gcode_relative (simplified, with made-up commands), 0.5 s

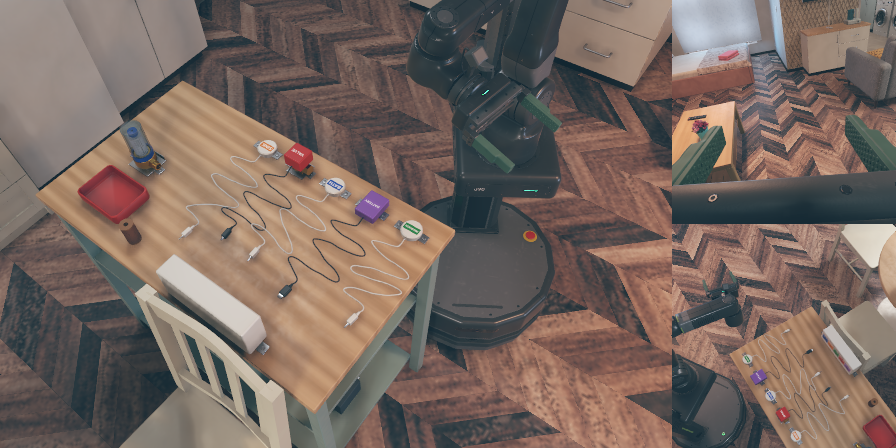R 462 -73 490, 66 72 -22, 73 -68 -4, 110. Base. Camera 1135 -287 1202, -57 -10 -81, -9 99 -6

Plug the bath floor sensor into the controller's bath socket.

G91 G1 X18.3 Y-59.8 Z-24.8 A0.5 B-0.7 C-9.8 S110.0
M100 (base) 0.1 -0.4 0.0
